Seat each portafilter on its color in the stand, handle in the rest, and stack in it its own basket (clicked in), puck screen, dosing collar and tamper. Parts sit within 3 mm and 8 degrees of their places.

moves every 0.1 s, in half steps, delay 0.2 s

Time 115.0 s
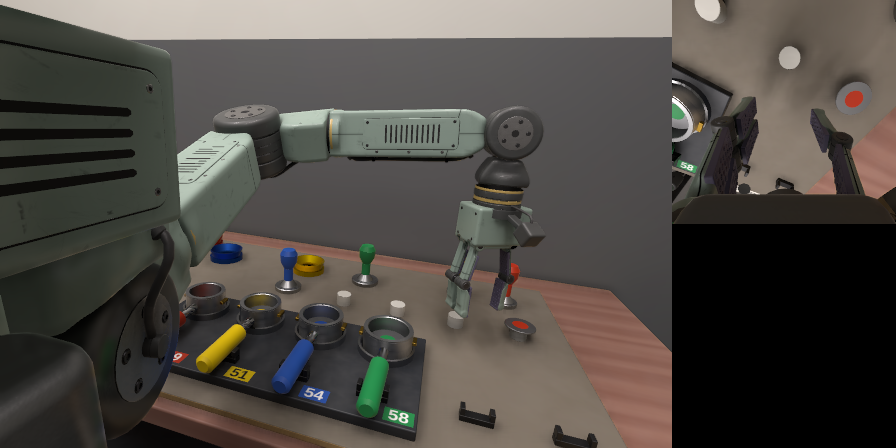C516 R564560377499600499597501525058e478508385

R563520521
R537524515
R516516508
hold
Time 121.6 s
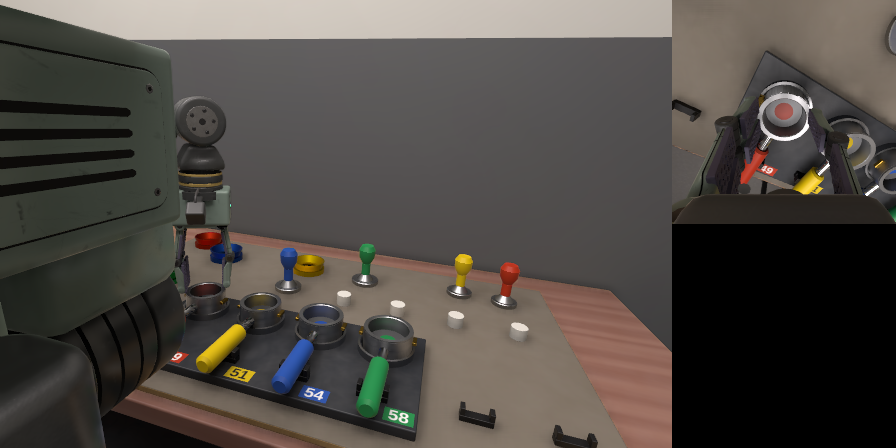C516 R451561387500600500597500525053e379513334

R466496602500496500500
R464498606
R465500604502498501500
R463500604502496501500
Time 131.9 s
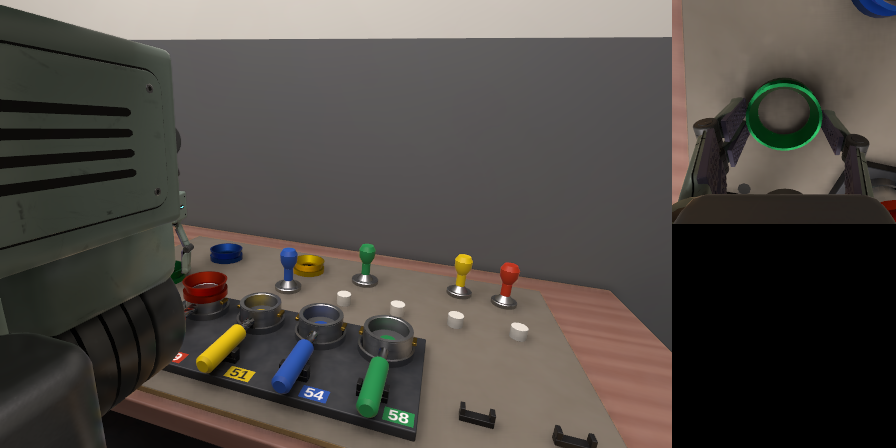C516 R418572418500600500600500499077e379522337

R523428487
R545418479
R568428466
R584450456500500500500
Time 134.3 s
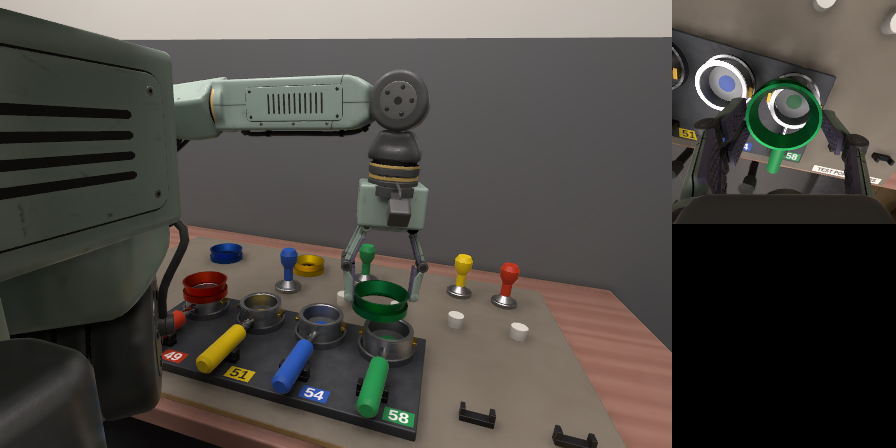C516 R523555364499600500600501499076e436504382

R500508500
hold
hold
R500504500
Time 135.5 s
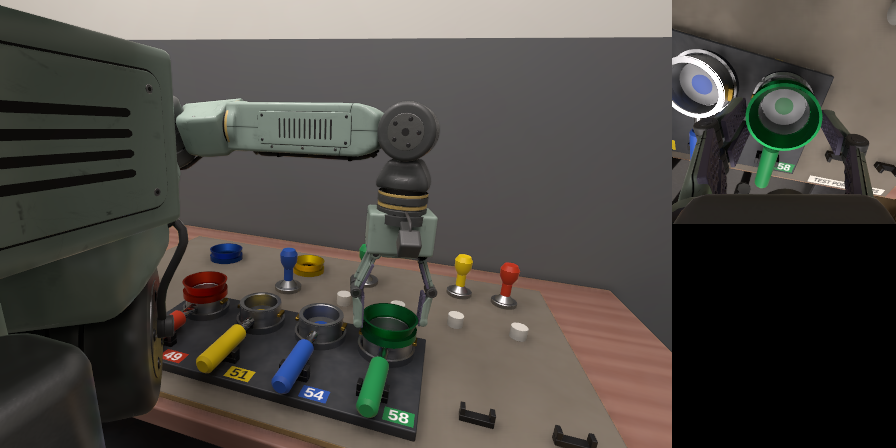C516 R524562363500600500600500499076e436506383

hold
hold
R498488506
R494470513
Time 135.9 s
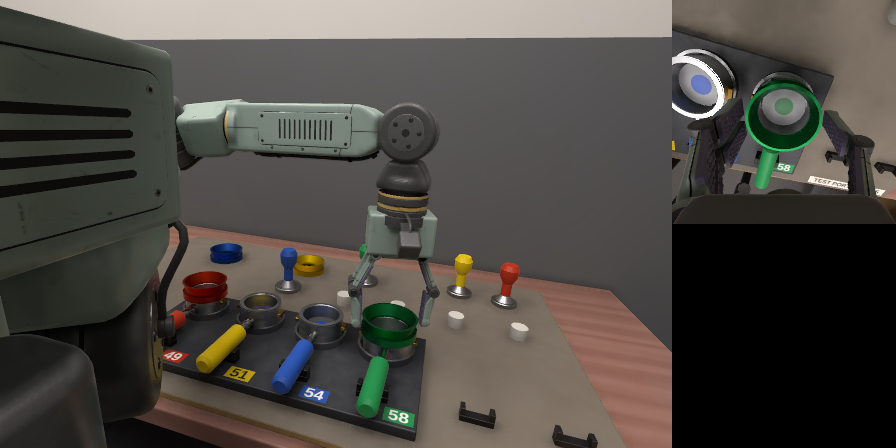C516 R524562363500600500600500499083e436507383

R484458535
R470458564
R460466588
R454482599
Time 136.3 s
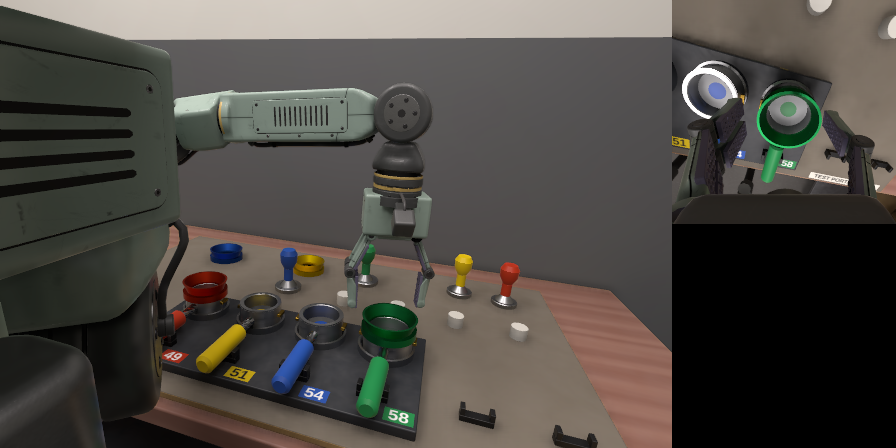C516 R521554371500600500600500499083e432506381

R453492602
R454498599
R453500602
R454502600e483508494
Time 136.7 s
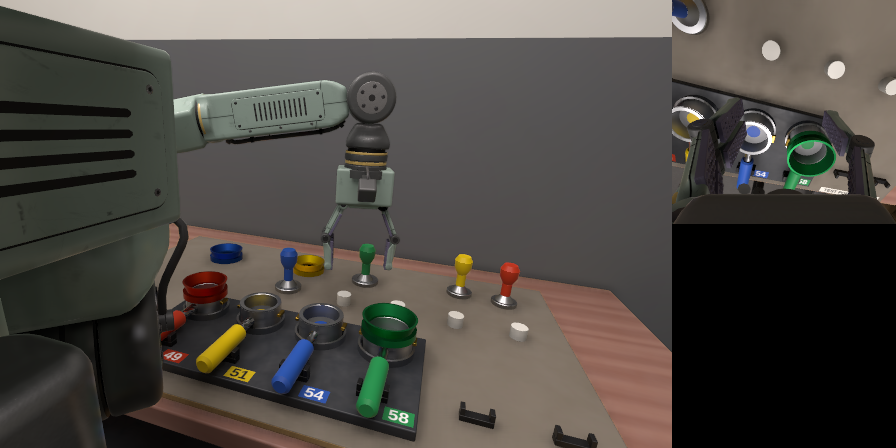C516 R511551392501600499600499499083e423510379

R454502600e485482487
R453502602e491478489
R453502602
R453508602
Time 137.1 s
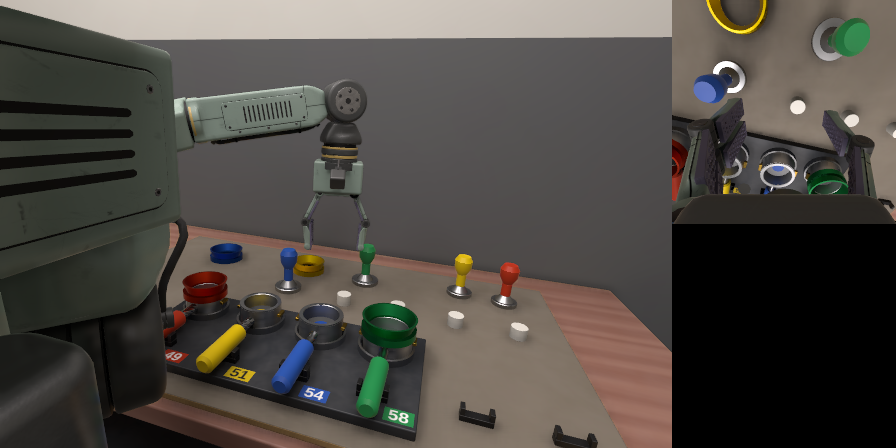C516 R501552414500600499600500499083e420509377

R457524595
R464546583
R476558559
R487558534
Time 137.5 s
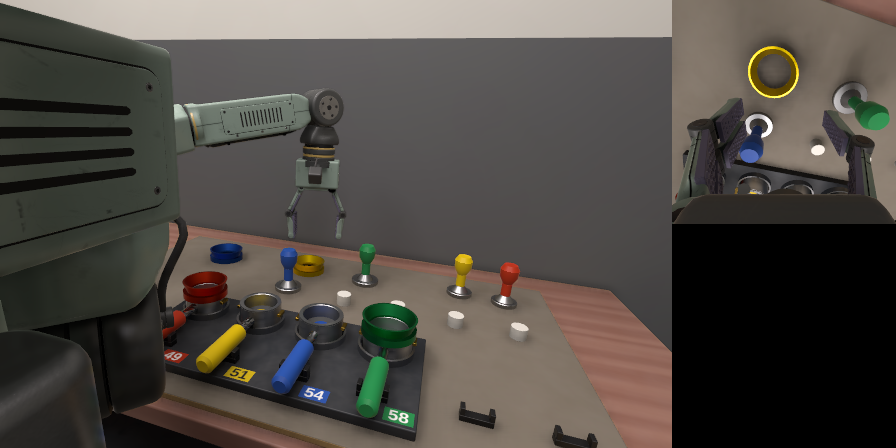C516 R491557434500600499600500499083e422513380

R498542512
R502518501
R500504500
hold
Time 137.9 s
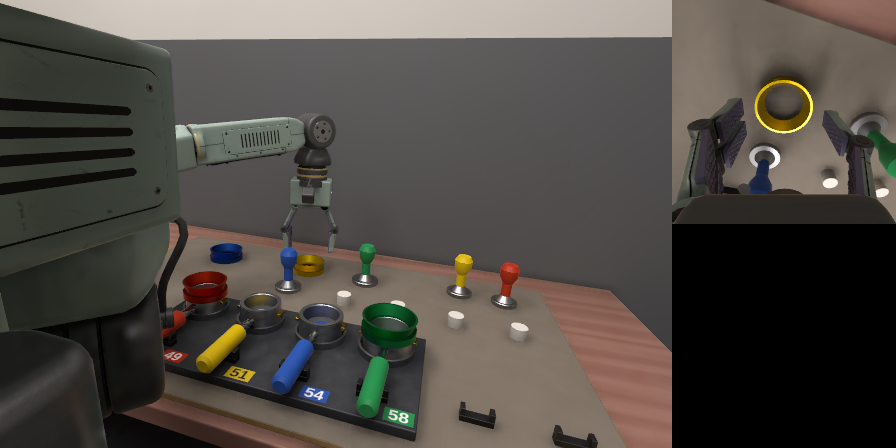C516 R490565439500600500600500499083e422517381

hold
R500512500
R500526500
R501532498
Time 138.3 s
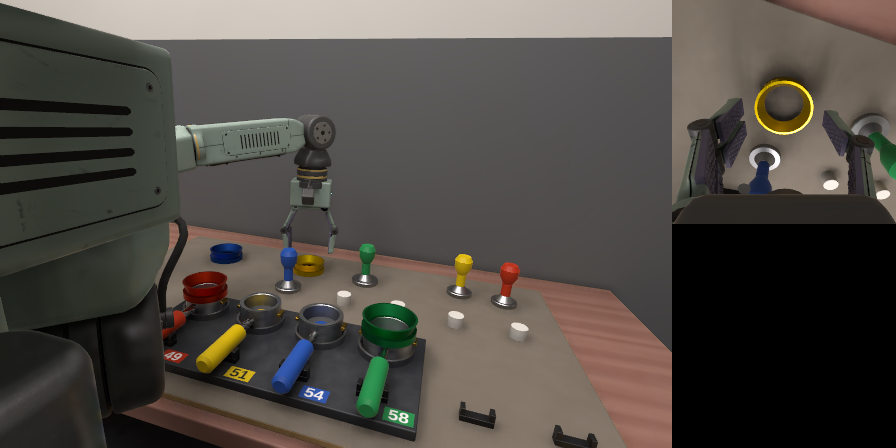C516 R489566439500600500600500499083e421518381

R501528498
R500516500
hold
R500502500
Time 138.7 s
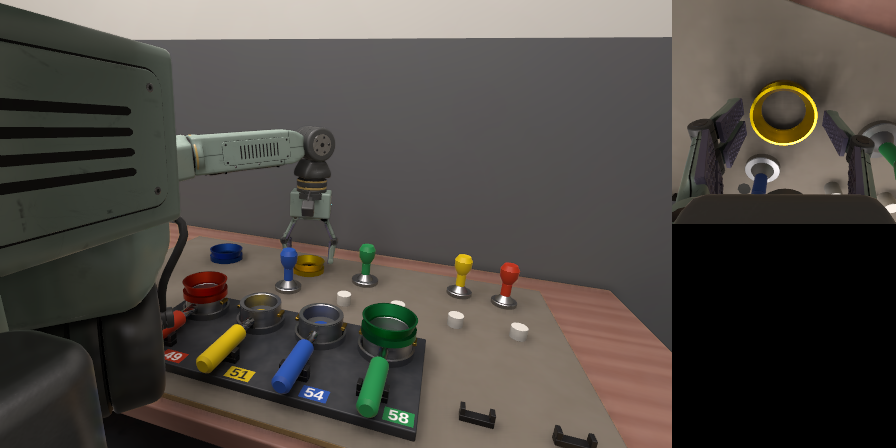C516 R489572438500600500600500499083e421520381

R500502500500500500483
hold
hold
hold
hold
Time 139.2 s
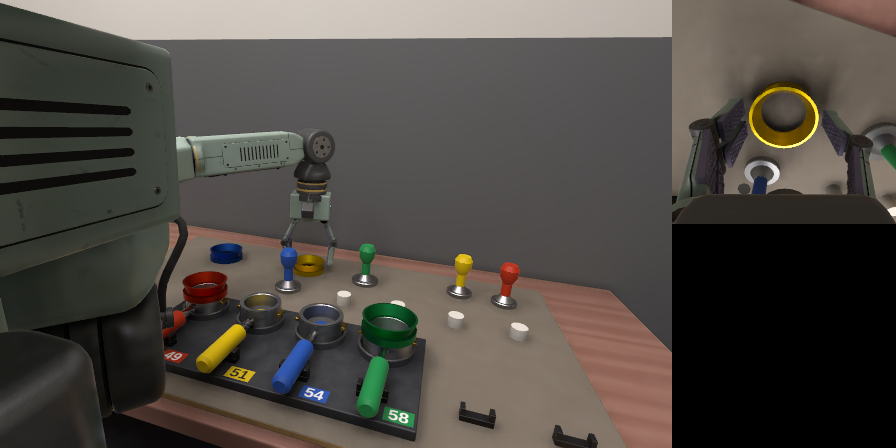C516 R489572438500600500600500499075e421521381

hold
R500496500
R500480500
R501458498
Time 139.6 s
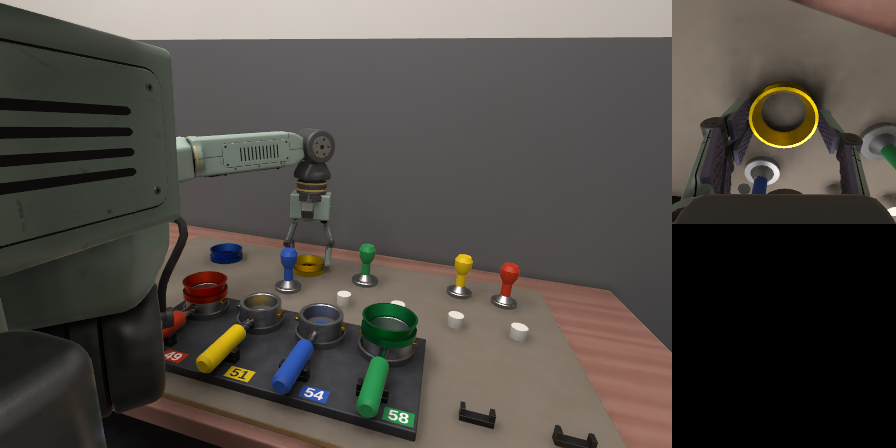C516 R489572438500600500600500499069e421520381

R498432493
R497416484
R491416463
R487426439
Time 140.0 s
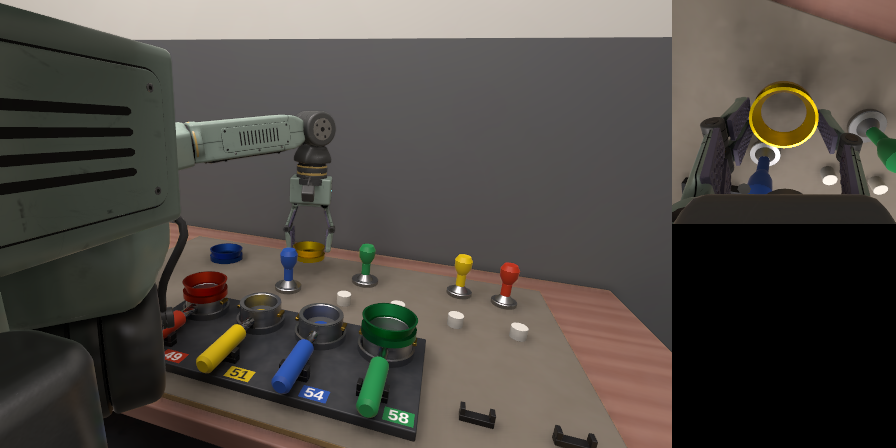C516 R489559437500600500600500499069e421514379

R482448420
R480468409
R480484403
R479494400
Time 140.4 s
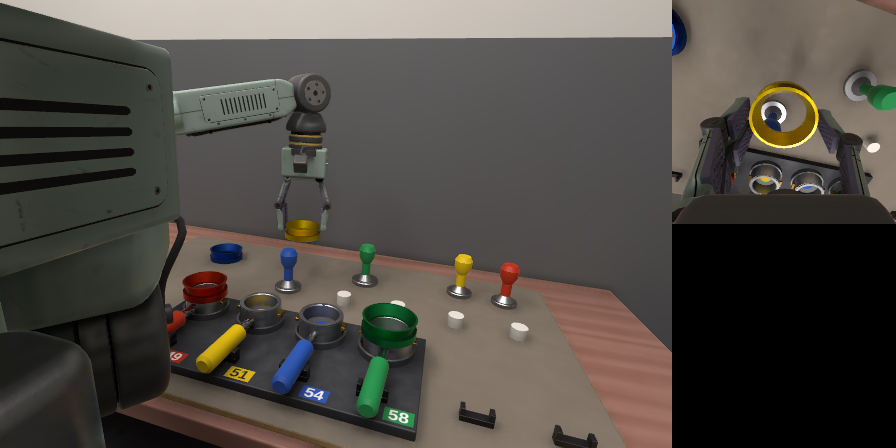C516 R486547421500600501600500499069e412508372

R477500398
R477502398
R477504398
R479510400
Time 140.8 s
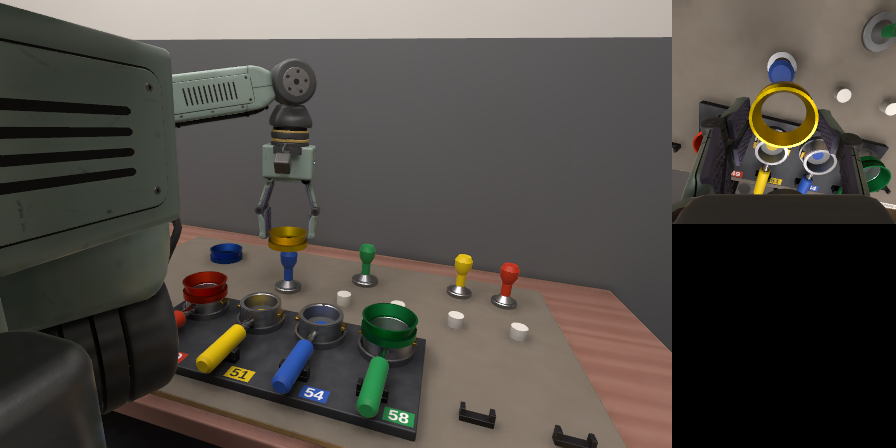C516 R481546399500600501600500499069e401507363

R481524407e460508457
R483538418e464514463
R489544446e476518477
R496542475
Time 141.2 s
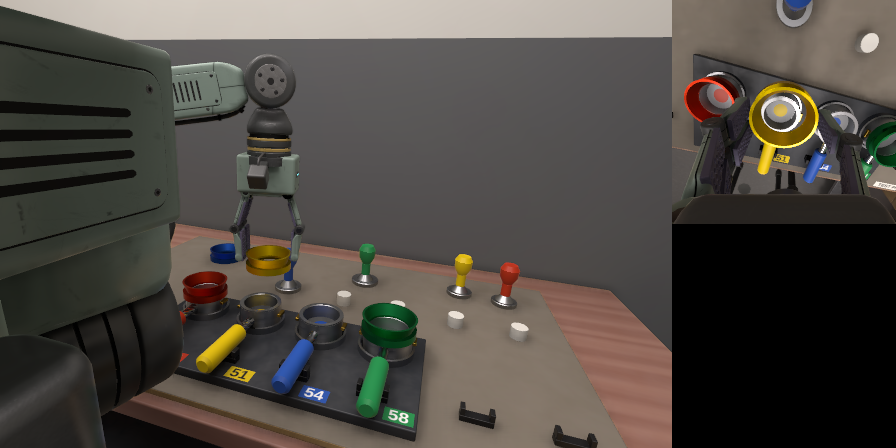C516 R477551380500600501600500499069e392509354

R500532494
R501520498
R500508500
R500502500
